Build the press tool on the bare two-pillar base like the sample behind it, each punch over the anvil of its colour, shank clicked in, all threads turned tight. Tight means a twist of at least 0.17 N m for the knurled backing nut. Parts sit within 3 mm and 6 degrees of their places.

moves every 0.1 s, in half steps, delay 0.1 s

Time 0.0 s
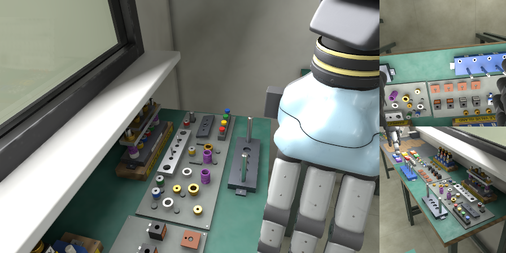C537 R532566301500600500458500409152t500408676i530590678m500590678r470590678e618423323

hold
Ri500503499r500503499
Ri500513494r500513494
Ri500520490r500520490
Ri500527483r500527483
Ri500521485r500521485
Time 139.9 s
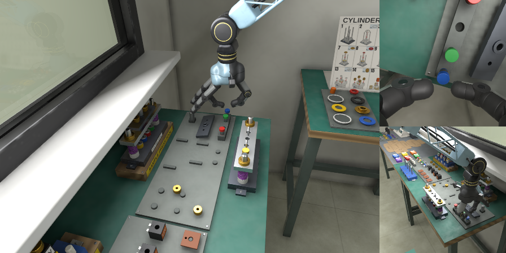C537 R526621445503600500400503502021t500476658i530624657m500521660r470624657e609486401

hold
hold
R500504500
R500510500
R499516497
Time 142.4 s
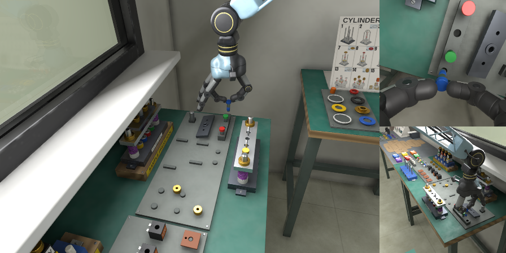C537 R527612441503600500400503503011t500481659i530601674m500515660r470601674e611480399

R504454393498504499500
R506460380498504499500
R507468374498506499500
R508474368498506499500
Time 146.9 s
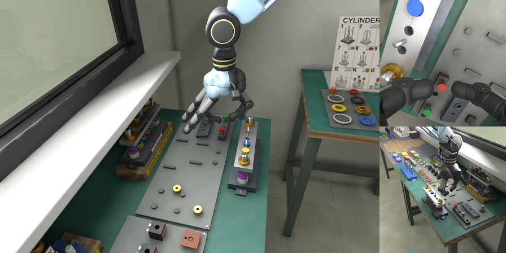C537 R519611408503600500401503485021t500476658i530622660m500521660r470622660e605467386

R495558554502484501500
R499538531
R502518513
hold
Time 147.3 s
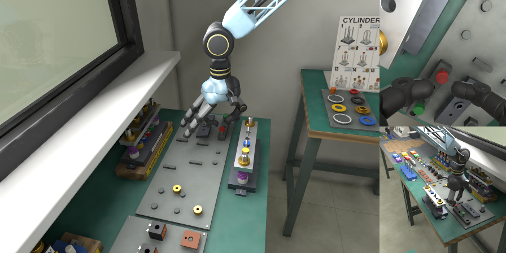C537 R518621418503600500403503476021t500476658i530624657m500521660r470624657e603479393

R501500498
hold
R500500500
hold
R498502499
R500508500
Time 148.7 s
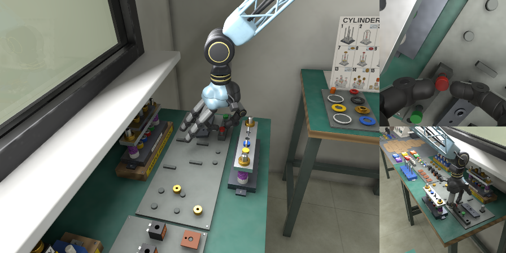C537 R518625418502600501403502476016t500479658i530624657m500518660r470624657e602481393

Rt500504500m500495500
Rt500500498m500497498
Rt500503496i500495504m500493495r500495504
R501500498t500507495i500493506m500488493r500493506
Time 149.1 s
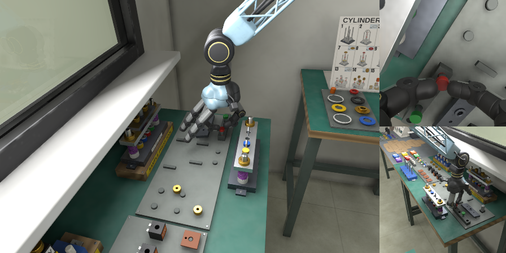C537 R518625418502600501403502476011t500481659i530624657m500515661r470624657e602481393

R500492500t500508495i500492506m500488493r500492506
R500482500t500509495i500492506m500487493r500492506
R500472500i500492506r500492506
R500466500i500492505r500492505
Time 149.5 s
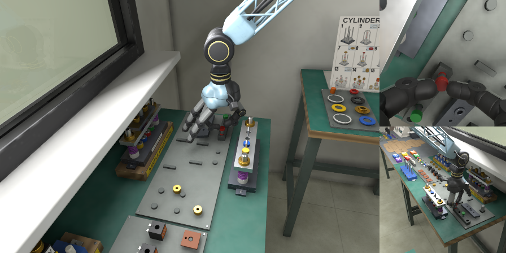C537 R518624418502600501403502476011t500481658i530616664m500515660r470616664e602481393

R500464500i500492505r500492505
R502462496500502500500i500492505r500492505e514478499
R506456476500514500500i500492505r500492505
R513446455500528500500i500492504r500492504
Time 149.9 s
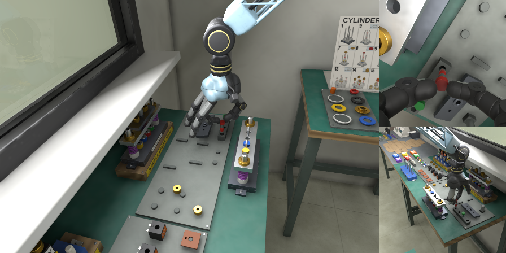C537 R518617417502600501403502476011t500481658i530606670m500515660r470606670e604476392

R520440429500542500500i500492504r500492504
R529444418498548499500
R539452416498552499500
R547464423499552497500
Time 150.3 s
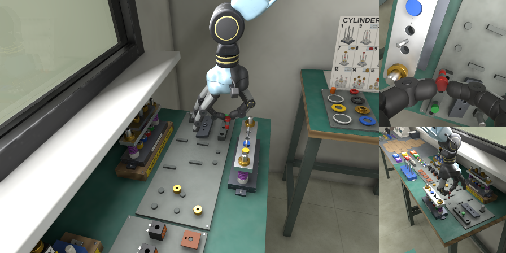C537 R522606405502600501400502501011t500481658i530597675m500515660r470597675e607462384

R554482438499546497500
R555496457498536499500
R538504480498522499500
R517506493
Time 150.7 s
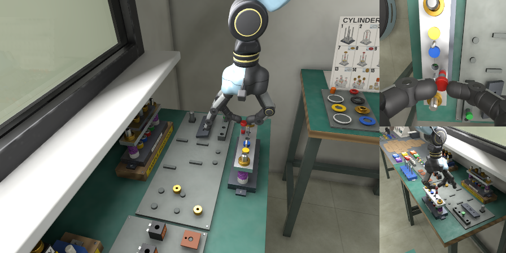C537 R532602392502600500406502533011t500481658i530596676m500515660r470596676e609450374

hold
hold
R499498502
hold
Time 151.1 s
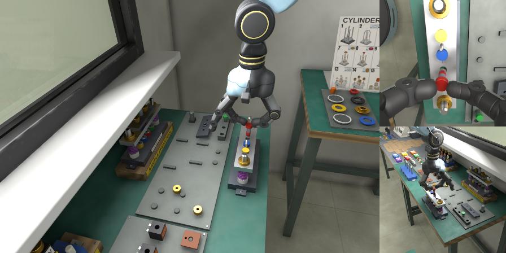C537 R534602391503600499407503537011t500481658i530596676m500515660r470596676e610450373

hold
R498502499
R498506499
R498510499
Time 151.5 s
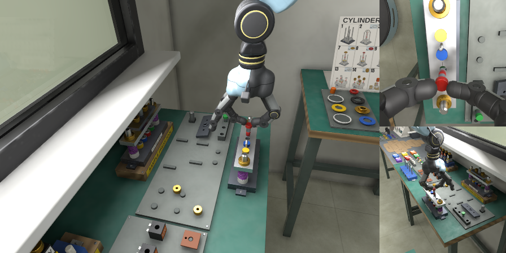C537 R534602391503600499407503536011t500481658i530596676m500515660r470596676e610450373

R500512500
R500514500
R500518500
R500524500e493516512
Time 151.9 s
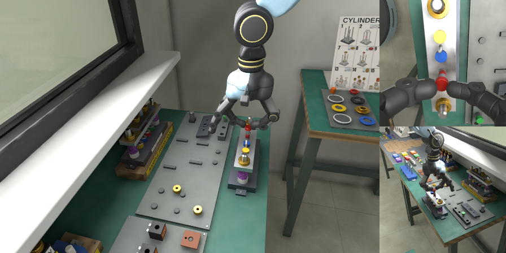C537 R534605391503600499407503536011t500481658i530596676m500515660r470596676e608451374

R500528500
R500526500
R500522500
R500516500
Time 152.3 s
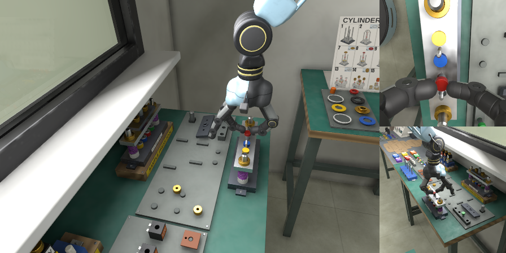C537 R534610391503600499407503536011t500481658i530596676m500515660r470596676e607454376

R500512500
R500506500
R500504500
hold
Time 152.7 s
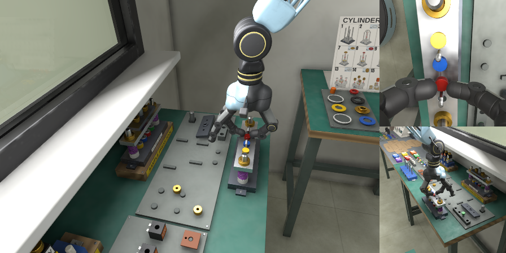C537 R534613391503600499407503536011t500481658i530596676m500515660r470596676e605456376

hold
hold
R500498500t500507496i500499500m500490495r500499500
R500496500t500502499m500497499
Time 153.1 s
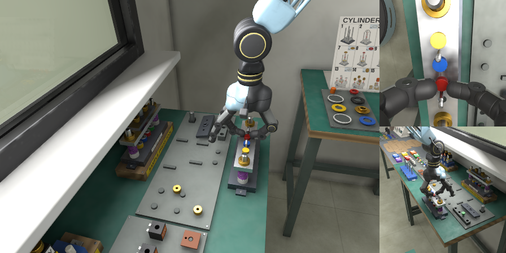C537 R534613391503600499407503536011t500481658i530596676m500515660r470596676e605456376

R500492500t500499500i500501500m500501500r500501500
R501486503i500501500m500500499r500501500
R508470514500498500500m500501500
R515456531t500497500i500511494m500504500r500510494
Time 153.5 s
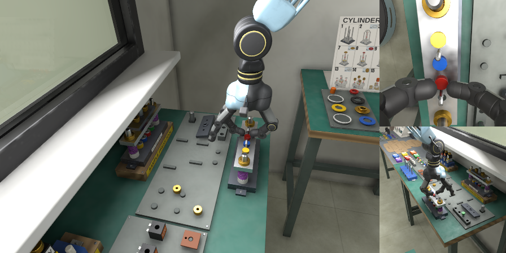C537 R534612391503600499407503536011t500480658i530596676m500515660r470596676e606455376

R512454554500496500500t500496500i500517490m500506501r500517490
R502462572500494500500t500497500i500516490r500517490
R487482586500494500500i500516489m500503500r500515490
R480502596500496500500i500512491r500512491
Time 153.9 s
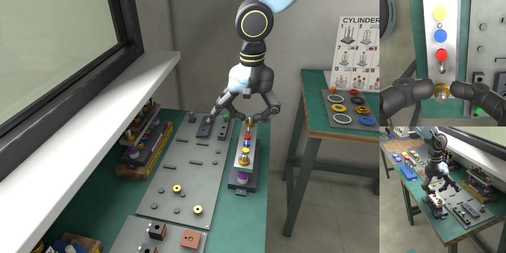C537 R535603401502600499406502534019t500477658i530610668m500520660r470611668e612452378

R471524600500496500500i500509493r500509493
R465542597500494500500i500505496r500506495
R464556592i500503497
R466562584502496501500e477588547
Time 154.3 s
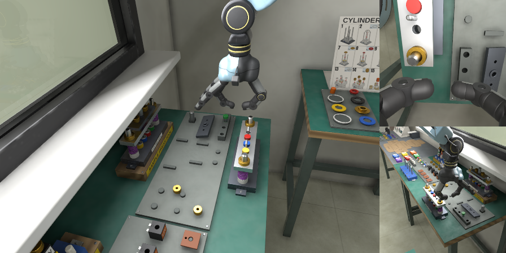C537 R530607420503600499405503530021t500477658i530623658m500521660r470623658e610463388

R470562568i500501499r500501499
R476554553502498501500
R485534528502498501500
R494518511
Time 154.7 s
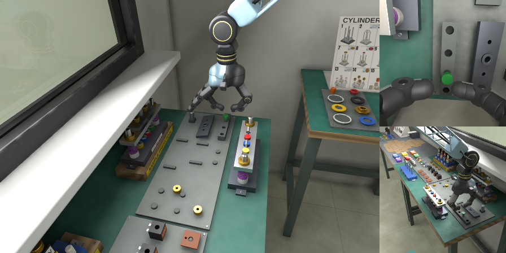C537 R524618435503600499404503528021t500476658i530625657m500521660r470624657e606480396

hold
hold
hold
hold
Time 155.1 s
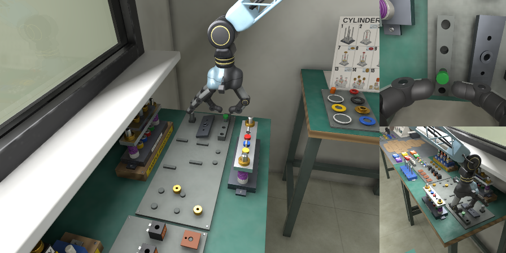C537 R524621436503600499404503528021t500476658i530625657m500521660r470625657e605482396

R500504500
R500510500
R501516498
R499516497
R499512497
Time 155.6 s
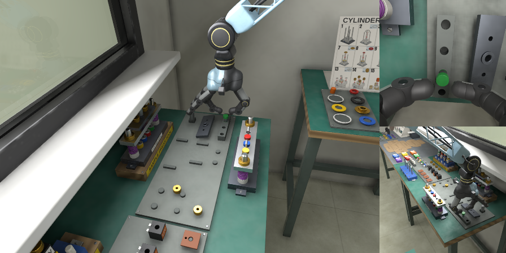C537 R524623436503600499404503528021t500476658i530625657m500521660r470625657e605483397

R500508500t500502500m500498500
R500506500t500505500m500495500
R500504500t500505500
Rt500504500m500495500
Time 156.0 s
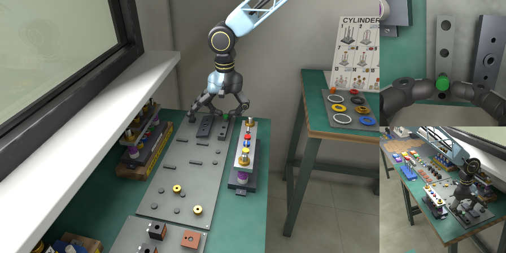C537 R524625436503600499404503528018t500478658i530625657m500519660r470625657e604484397

Rt500504500m500495500
Rm500495500
Rt500501498i500498502m500496497r500498502
Rt500504496i500494505m500491494r500493506
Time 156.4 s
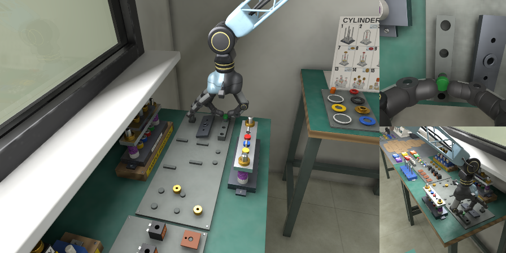C537 R524625436503600500404503528011t500481659i530625657m500516661r470625657e604485397

R500496500t500507495i500493506m500487492r500493506
R500488500t500508495i500492506r500492506
R500476500t500509495i500492506m500487493r500492506
R500468500i500492506r500492506
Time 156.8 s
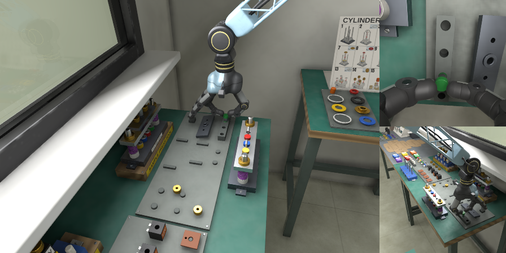C537 R524624436503600499404503528011t500480658i530618663m500515660r470617663e604484397

R500464500i500492505r500492505
R500464500i500492505r500492505
R502462488i500492505r500492505
R504454468500496500500i500492505r500492505
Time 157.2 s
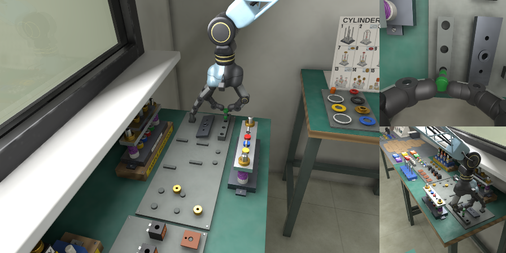C537 R524618436503600500404503528011t500481658i530608669m500515660r470607670e605480395

R509450441500492500500i500492504r500492504
R514446424500490500500
R518450412500490500500i500495502e523430467
R522454405498488499500i500496502r500497501
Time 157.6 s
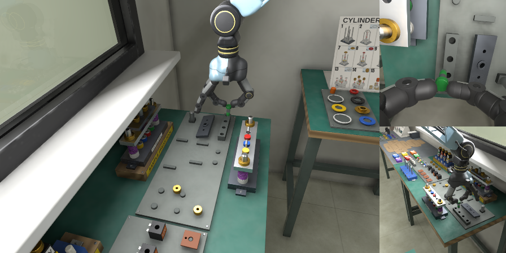C537 R525608426502600500403502523011t500481658i530598675m500515660r470598675e608469390

R529466404498488499500
R533476411498488499500
R538488423498490499500
R538502439498490499500
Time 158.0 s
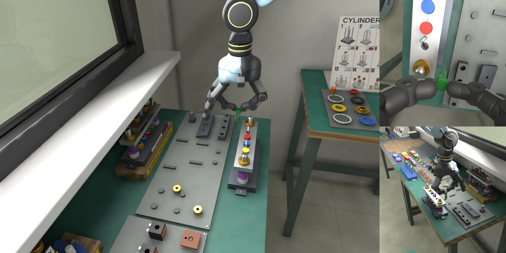C537 R530601407502600500401502516011t500481658i530594676m500515660r470595676e612456383

R531510460
R515510481
hold
R499504502
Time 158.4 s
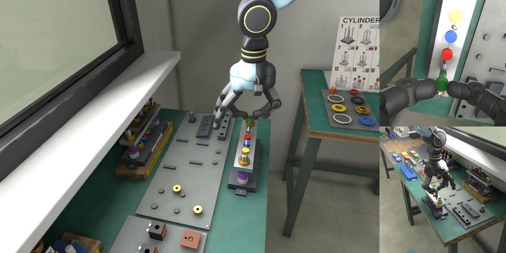C537 R536602398502600500401502511011t500481658i530594677m500515660r470595676e614451379

hold
R500500500
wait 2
R500502500499500497500
R498506499501500494500
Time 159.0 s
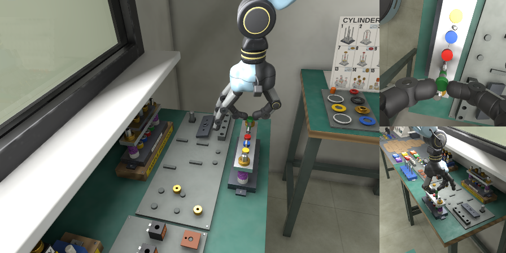C537 R536602398502600500401502511011t500481658i530594677m500515660r470595676e614451380

R498510499
R498510499
R502514501
R502518501
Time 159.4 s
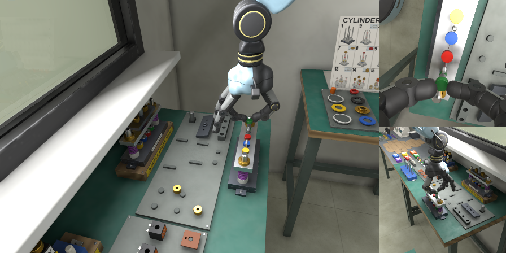C537 R536604398505600500401505511011t500481658i530594677m500515660r470595676e612453379

R501526498
R500526500
R500526500
R500522500
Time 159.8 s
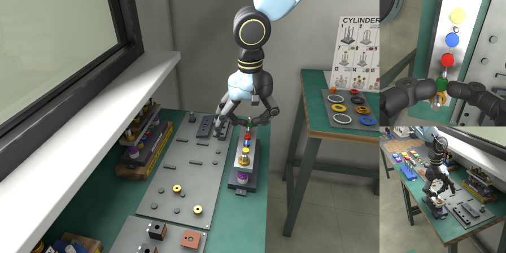C537 R536609398505600500401505511011t500481658i530594677m500515660r470595676e610456380

R501516498
R500510500
R500506500
R500504500
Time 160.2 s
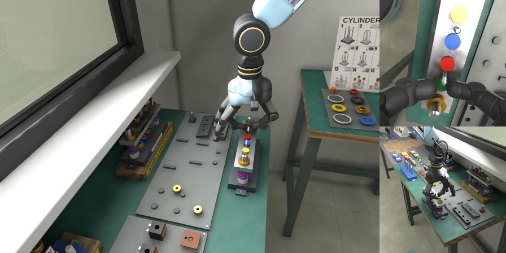C537 R536612398505600500401505511011t500481658i530594677m500515660r470595676e608458381

hold
hold
R500500500
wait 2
Rt500505497m500493497
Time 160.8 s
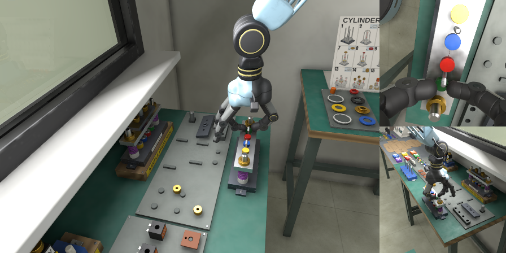C537 R536613398505600500401505511011t500481658i530594677m500515660r470595676e608458381

R500496500497500501500t500501500m500499500
R500492500496500503500t500499500m500501500
R499486502496496503500m500500499
R494474503495482504500m500501500
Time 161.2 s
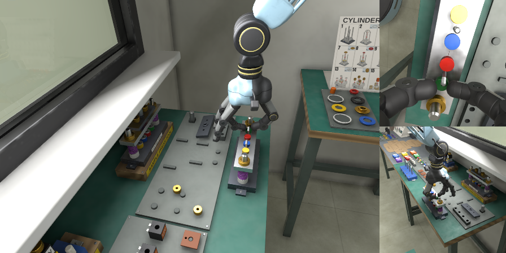C537 R536612398504600499401504511012t500480658i530594677m500515660r470595676e609458382

R486464508494462506500t500497500i500515492m500504500r500514493e535500528
R477464517494442506500t500495499i500520489m500507500r500520489e535512540
R468470526493430505500i500523486r500520488e528530549
R457484533491422504500i500516489r500515489e516552559
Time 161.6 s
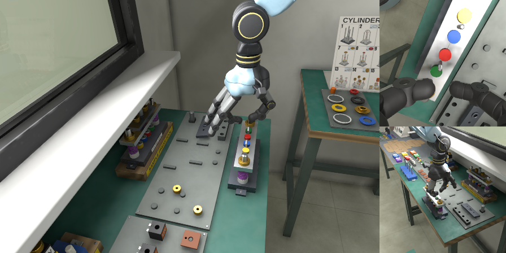C537 R532605400501600496402501481020t500477658i530610668m500520660r470610668e615458386

R453498545489418503500t500499500i500510492r500510492
R451516553490416501500i500505495r500507494
R449528556490418501500i500503497
R451538557491420500500i500504496
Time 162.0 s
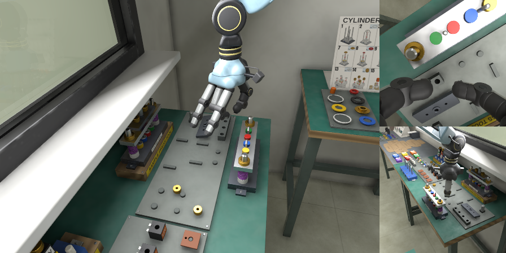C537 R523606409504599490428496431024t500475658i530621660m500522660r470623658e616471398

R452542558492422498500
R453546557492422498500r500501499
R453550557493422496500
R457552554496422495500e439614490
